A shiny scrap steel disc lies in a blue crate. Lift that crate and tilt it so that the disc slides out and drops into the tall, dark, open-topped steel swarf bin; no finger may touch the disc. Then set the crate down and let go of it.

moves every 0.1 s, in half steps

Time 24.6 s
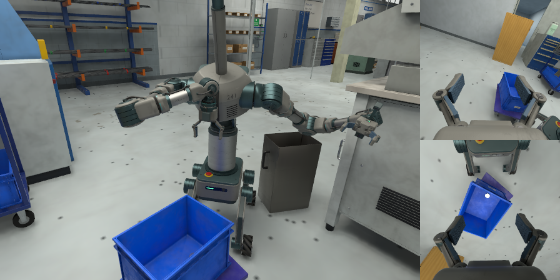C524 R500606497500600500598500480096e426572476 L639587466432506427427478565096e634614567

R498498502 L498496502
R496498501502496498500e489496504 L493496495500502500500
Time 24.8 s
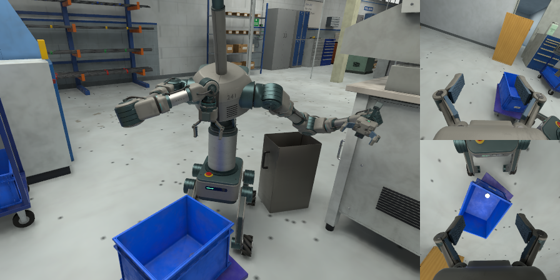C524 R500606497500600500598500481096e426572476 L639587466432506427427478565096e634614567

R491496496505490495500e472486512 L483496487502504502500
R482496489510478490500e447484523 L463494469505508505500
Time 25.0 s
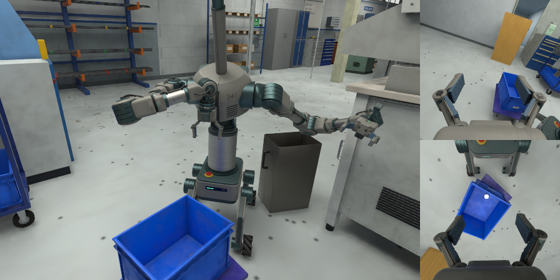C524 R499606497501600501599499484096e423570477 L637587464431507428429477566096e635614566

R472498483517464482500e428498535 L441494449506514509500
R461500479520454476500e420526547 L423496430505516513500
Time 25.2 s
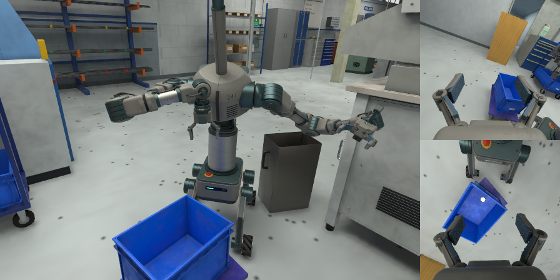C524 R495606494508599511600492501096e415569481 L629586457426505433434472570096e637613562

R452500477519446472500 L408500421506514517500
R447502480514440471500 L400506420504510520500
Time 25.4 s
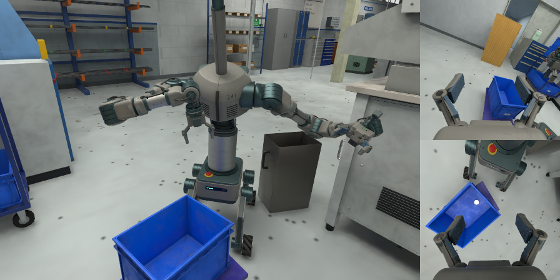C524 R490606492516597520596480521096e406574487 L619587447422501437440466573096e639613556

R445506482510436469500 L397514423504506520500
R448508484502434471500 L392522432504498518500
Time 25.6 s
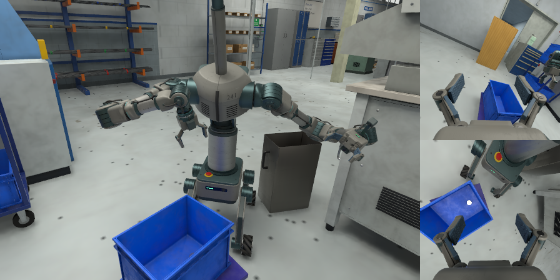C524 R484607489521594528585468542096e400580493 L608589439421497439445460573096e640615550

R451510488496432470500 L390532441506490517500
R449516492488430472500 L388538451506482517500
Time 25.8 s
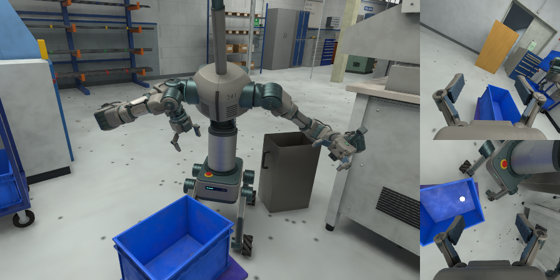C524 R479609488524592532567460563096e396584498 L596594432424493435444455570096e640617546

R447522492480430471500 L388544459506478517500
R445530493473432475500 L387548468505478515500
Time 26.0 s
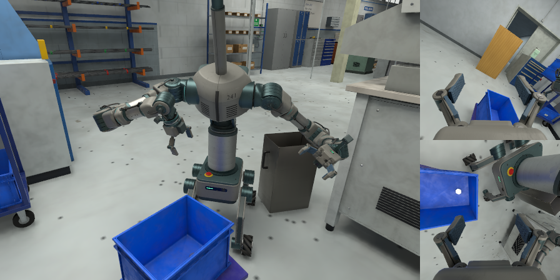C524 R473612487526591531544460580096e392587503 L583599428430490429442450564096e638619544

R443536491465434478500e461518561 L387554474507478513500
R440544488460436482500e459512568 L391558483508478509500
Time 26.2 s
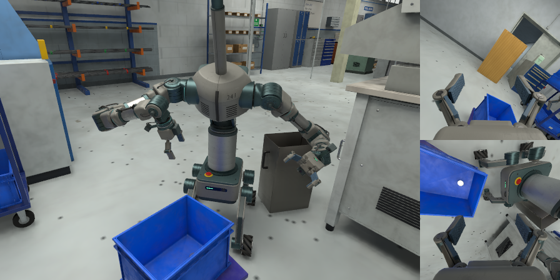C524 R468615486527593527526466590096e388590510 L574604425435489425440447560096e637621540

R438552486456438486500e460512575 L395560495507480505500e528466429
R437560482454442495500e464510575 L399562506507482496500e527462411
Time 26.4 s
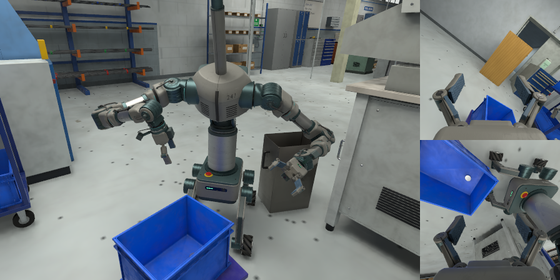C524 R462621484527595518502480598096e383591518 L562610424441489420437444554096e640618534

R437564480454444503500 L405562513507484486500e509476402
R440568477453448511500 L405566515511488473500e491490396
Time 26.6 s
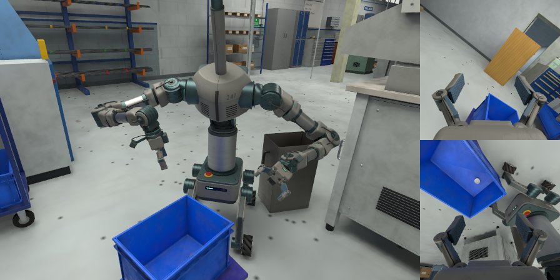C524 R453631481523597505476501597096e380591526 L549619425446496416430446547096e641616524

R446566474451452520500 L399566514514496460500
R454562473455456529500 L395568513518506449500
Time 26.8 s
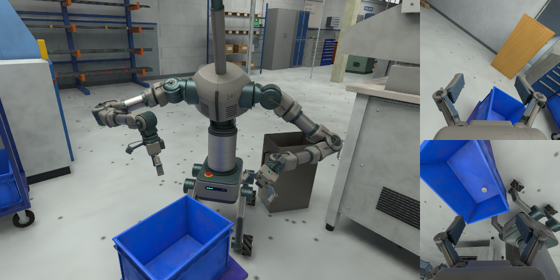C524 R447638478515598491459515590096e378591533 L538627426448508415422455544096e638616513

R462556475458462537500 L396568513523514442500
R471548477464468542500 L400566512527522442500
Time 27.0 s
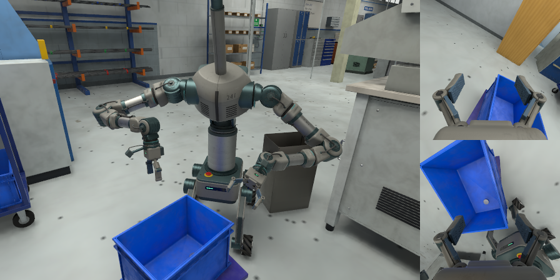C524 R444644476503597478444520581096e377593535 L527634427447527419416469545096e633618501

R478538482469472547500 L404562509527526442500
R484530483473478550500 L410554508527528443500
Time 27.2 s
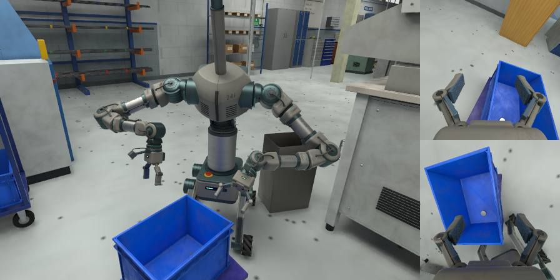C524 R442648474493595470436519574096e379596534 L519639428447541425415479549096e625618489

R489522486475486550500 L414550509530530447500
R494514489481492547500 L426540509527528454500
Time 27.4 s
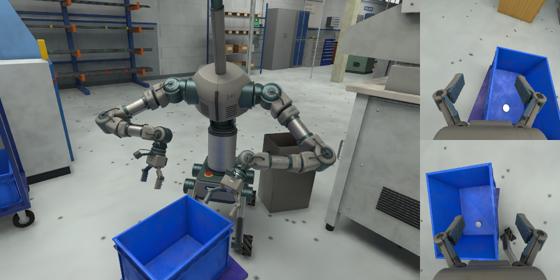C524 R440650472478589460428513569096e381600531 L510646428450558436418490556096e615616478

R499506494486498540500 L440530506523524461500
R501502496490500531500 L456522505517518472500
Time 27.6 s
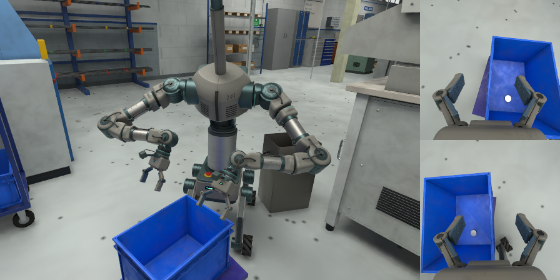C524 R440652471464581455426504567096e385604527 L502650429455572448423498564096e607614470

R502500500494500520500 L472514504511512484500
R502498502496500511500 L486506503506508491500
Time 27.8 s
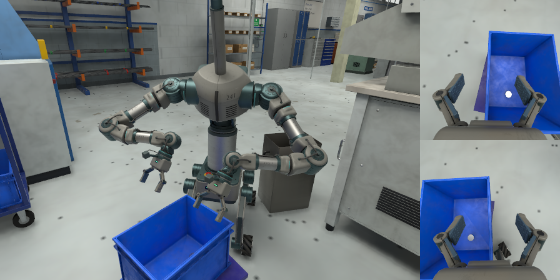C524 R440652471459578453426501567096e387606525 L499652429457576452425500567096e602613467

R502496502
hold
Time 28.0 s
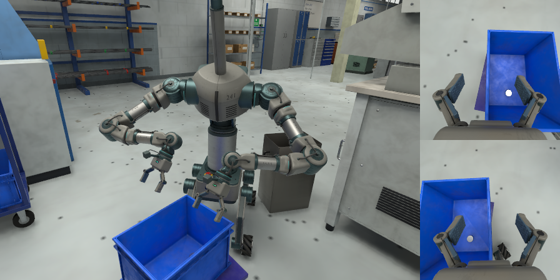C524 R440652471458577453426500567096e387607524 L499652429457577453426500567096e601613466

hold
L500496502
hold
R502494502
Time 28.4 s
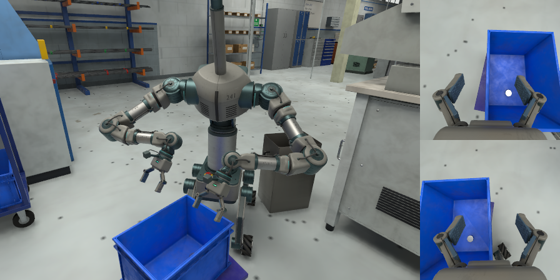C524 R440652471458577453426501567096e387607524 L499652429457577453426500567096e601613466

R502494502500500502500
hold
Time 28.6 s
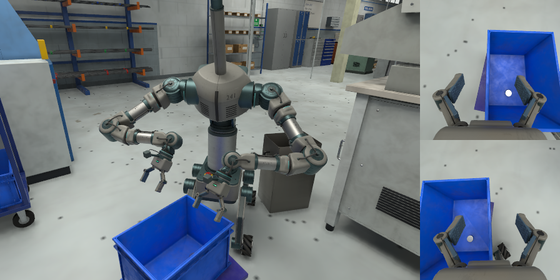C524 R440651471458577453426500567096e388607524 L499652429457577453426500567096e601613466

hold
hold
R499510496 L502512500
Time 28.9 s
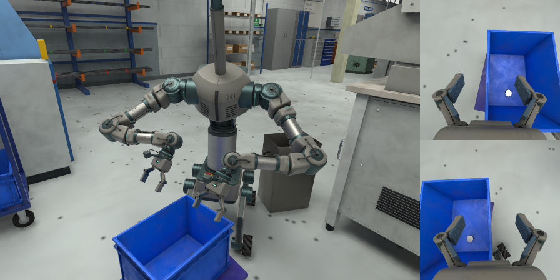C524 R440652471457577453426500567096e388607524 L499652429457577453426500567096e601613466

R496528491 L502528498
R493552485 L502550498
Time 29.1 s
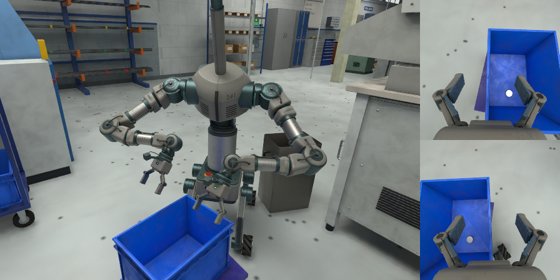C524 R440654470457577453426500567096e388608524 L499654429457577453426500567096e601614467

R488566482 L502566498
R488574480498498498500 L502574498
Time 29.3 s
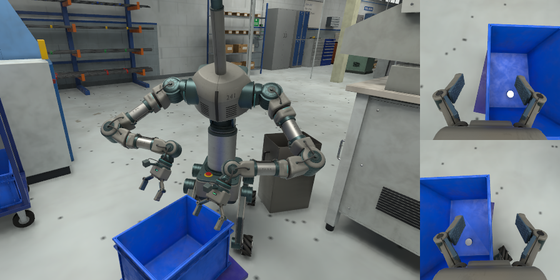C524 R438662468457577453426499567096e389610525 L499662428457577453426500567096e601617469

R488576480498498498476e507514505 L500574498500498502476
R486576480e510514500 L500574500
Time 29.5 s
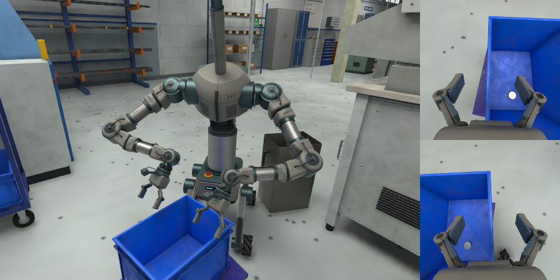C524 R437671466458577452425500567096e390611526 L499671428457577453426500567096e600620471

R484576481500498500460e512518500 L502574498498500500460
R486576482500498498467e514522499 L500572498498500500467
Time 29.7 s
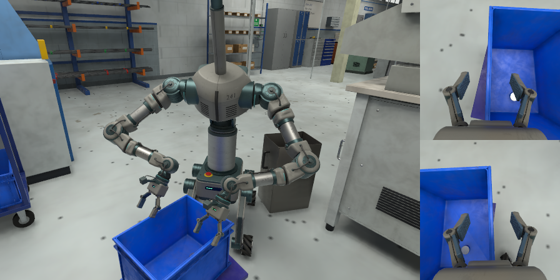C524 R436678464458577452425500566080e391613526 L499677427458577453425500567080e598623473

R486572482500500498477e516522497 L498570500500500500477
R487560484 L500558500
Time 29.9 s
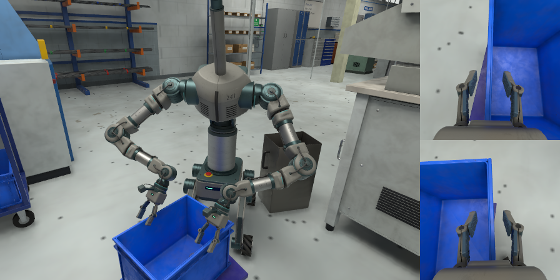C524 R434688461458577452425500566048e393616525 L499688427458577452425500567048e596626475

R490546490500500500460 L500546500500500500460
R493530493498500500460 L500530500498500500460
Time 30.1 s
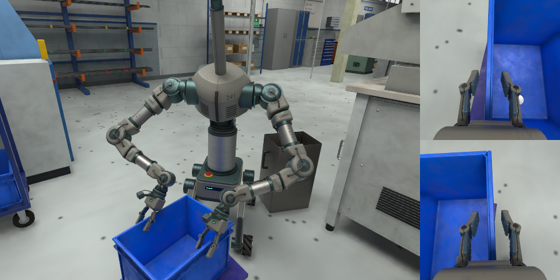C524 R432694460458577453425500566039e394617525 L499693427458577453426500567040e595628476

R497518496498500498460 L500518502500500500460
hold
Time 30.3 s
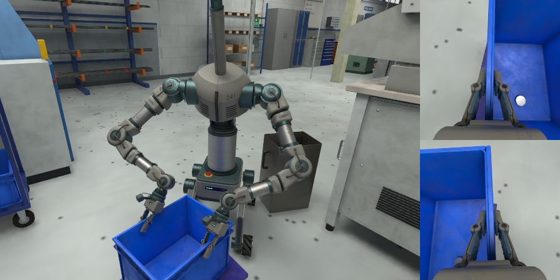C524 R432696460457577452425500567011e395618525 L499695426458577452425501567012e594628477

R504502497500498498500
hold
hold
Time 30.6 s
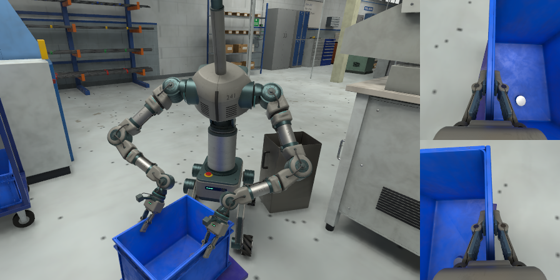C524 R432696459458577452425500566011e395618525 L499695426458577452425501566012e594628477

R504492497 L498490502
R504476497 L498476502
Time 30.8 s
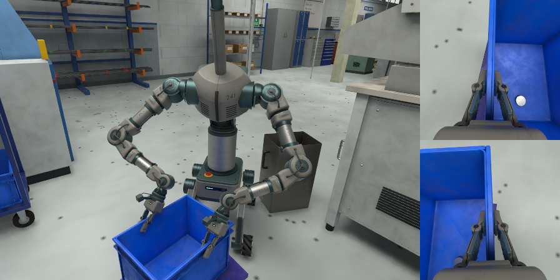C524 R432696459458577452425500566011e394618525 L499695426458577452425501566012e594628477

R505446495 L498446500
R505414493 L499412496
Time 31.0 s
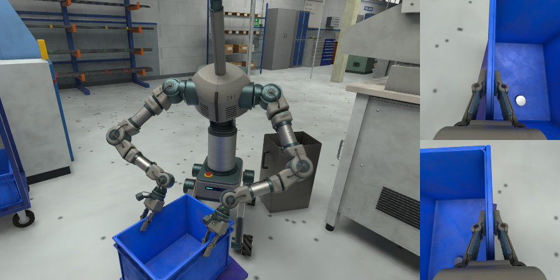C524 R432692459458577452425500566011e393617525 L499692426458577452425500566012e595627476

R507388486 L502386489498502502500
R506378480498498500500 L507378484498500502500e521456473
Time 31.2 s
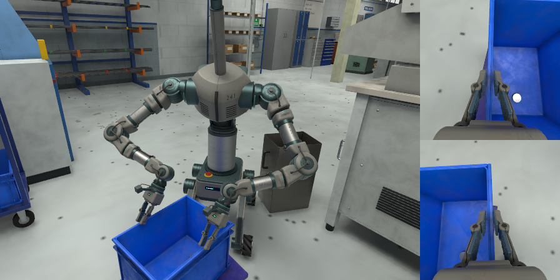C524 R432684458459577452425501566014e391613525 L499683426458577452425501566014e598623473

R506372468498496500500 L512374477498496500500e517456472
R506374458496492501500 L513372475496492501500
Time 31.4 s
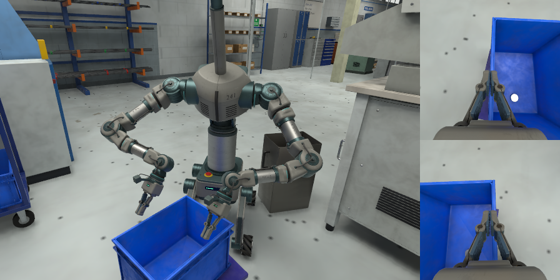C524 R433668454459577450424501565000e388608523 L500667423458576451424501566000e600618470

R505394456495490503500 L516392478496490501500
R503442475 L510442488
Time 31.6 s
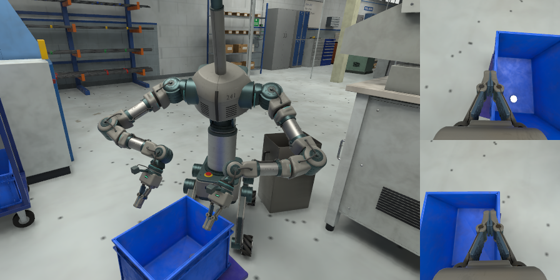C524 R433656449461576447421502562000e387603521 L502655421459575448422501563000e602613467

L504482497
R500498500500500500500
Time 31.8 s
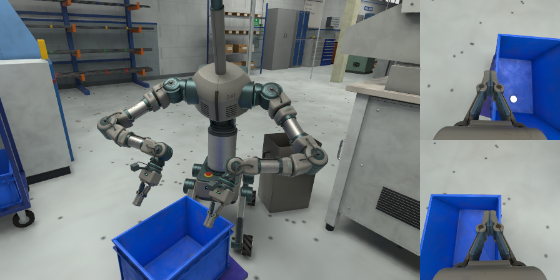C524 R433655449461575447421502561000e387603520 L502654420460575448422501562000e602613467

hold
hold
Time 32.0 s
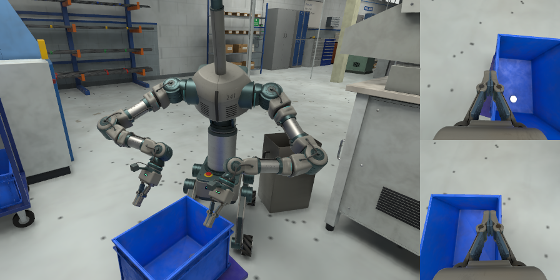C524 R433655448461575447421502561000e387603520 L502653420460575448422502562000e602613467

R492508512500502500540 L494510509500502500540
R484526522502504500540 L485526517502504500540
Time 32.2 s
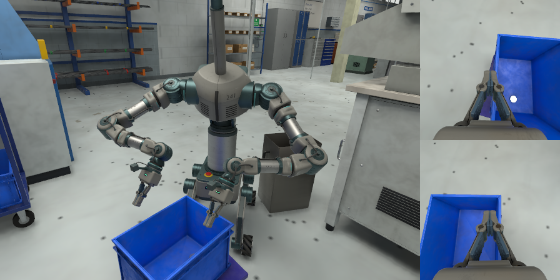C524 R432655449461575447421502562000e387603521 L501654421460575448422501563000e601613467

R483552528504506499540 L480552522504506499540
R486574529504510501540 L482574520504508499540
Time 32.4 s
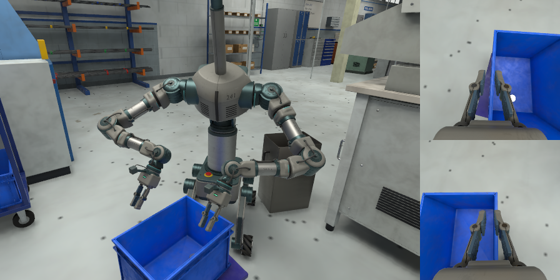C524 R431661452460576449423501563025e387604523 L499660423459576450423501564029e600616468

R493588524504508501540 L489588516504506499540
R501590516502502500510 L498592511502504502506
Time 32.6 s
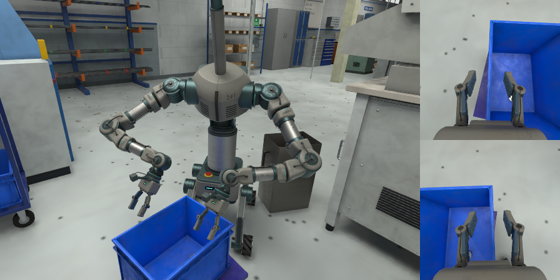C524 R429671455458577452425500566063e388608525 L498670424458577452425500566065e598619470

R507590513 L501592506
R509586513500500500486 L503588505498500500480
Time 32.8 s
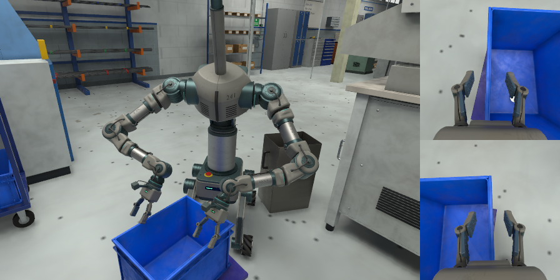C524 R430681456458577452425500566054e390613525 L498680425457577453426499567056e597623472

R508574511 L503574504
R508558509498500500460e520524496 L503560504500500500460
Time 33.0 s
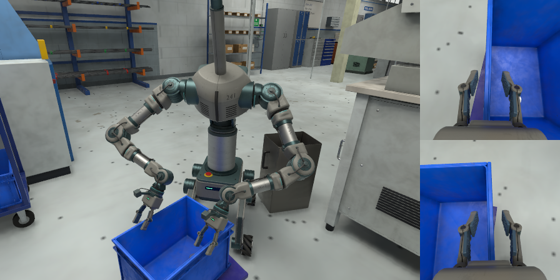C524 R431690457458577453425499566047e393617526 L498689425458577452426500567048e595626475

R505538505498500500460 L503540504500500500460
R503522504500500500460 L502522502500500500460
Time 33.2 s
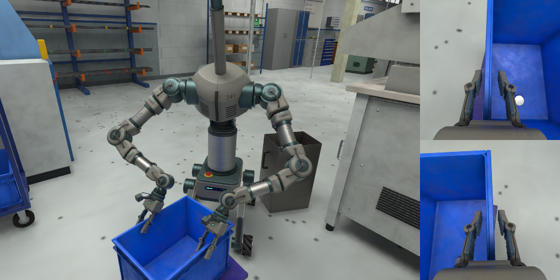C524 R431694458457577452425500566032e395618525 L498694425458577453426500567032e593628476

R503508504 L502508502
R504504501500498498500
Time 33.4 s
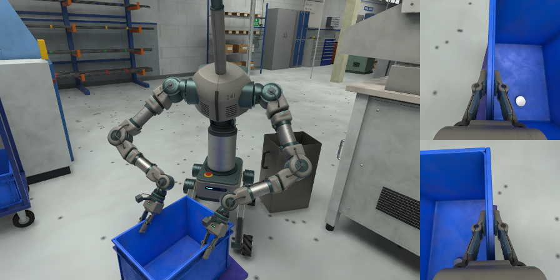C524 R431696458457577452425499566011e395619525 L498695425458577452425500567012e593628476

L499506506
hold
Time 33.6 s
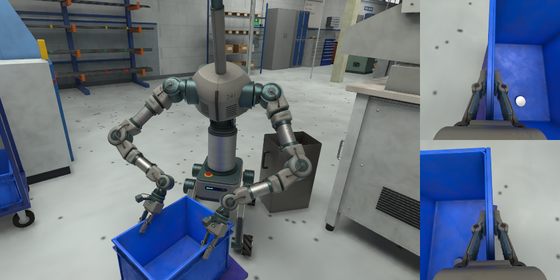C524 R431696458457576452425500566011e395619525 L498695425458577452425500566012e593628476

hold
hold
R504494501 L499496506
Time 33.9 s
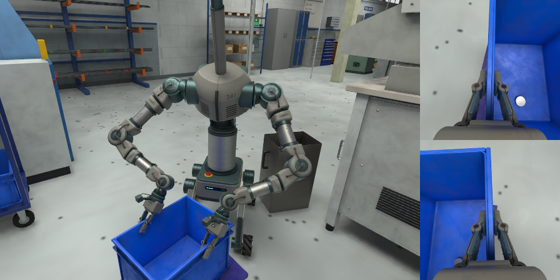C524 R431696458457576452425500566011e395619525 L498695425458577452425500566012e593628476

R504480501 L499482506
R504452497 L498456502
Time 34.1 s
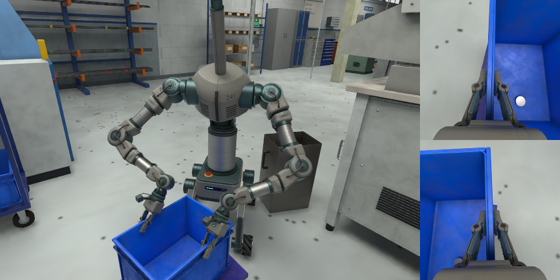C524 R431696459457577452425500566011e395619526 L499695426458577452425500566012e594628476

R504420491 L499422494
R507396486 L502394489
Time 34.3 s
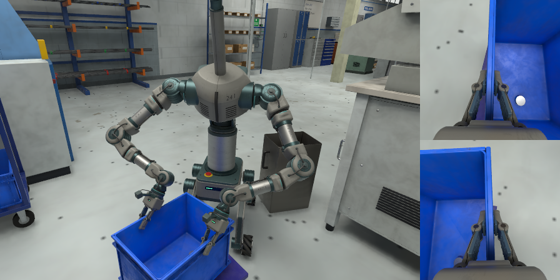C524 R431688457457577452425499566011e393616525 L499688425458577452425500566012e596625474

R511384482 L507378486498500502500
R510376469498496498500 L510372478498498502500
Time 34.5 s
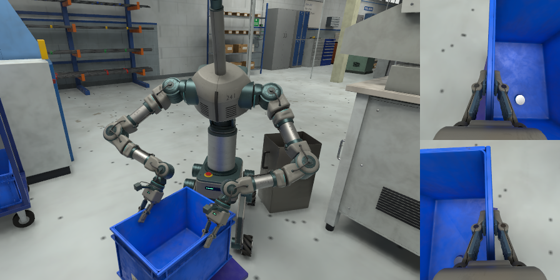C524 R432677456458577452425500566011e391612524 L500676423459577452425501566012e598620471

R511376461496494499500e488454470 L513372473496496503500
R512378451494490501500e493454465 L518374470493492504500e514462479
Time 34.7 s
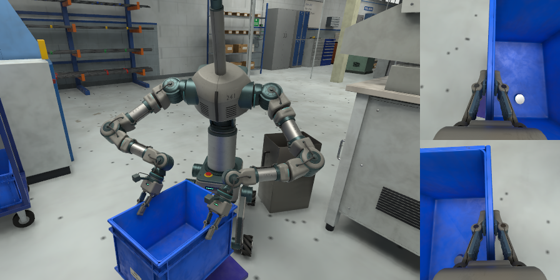C524 R433665451459577451424500565011e389607521 L501664420459577451424501565012e601615467

R513378444492488502500e497458464 L522378467491490504500e513466483
R514384440490486502500e501460463 L524382467491488504500e510462480
